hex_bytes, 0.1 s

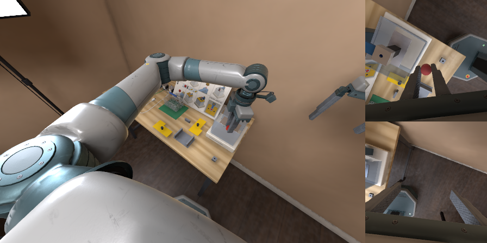R 575 362 286, 0 100 0, 88 0 -47, 128. L 222 471 344, 0 100 0, -3 0 -100, 26. Base. Head 28 51. Camera 677, 0 78 63, 100 0 0

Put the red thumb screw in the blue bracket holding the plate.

80080080080080080000085079879F8077FB72DDEF800800800800800
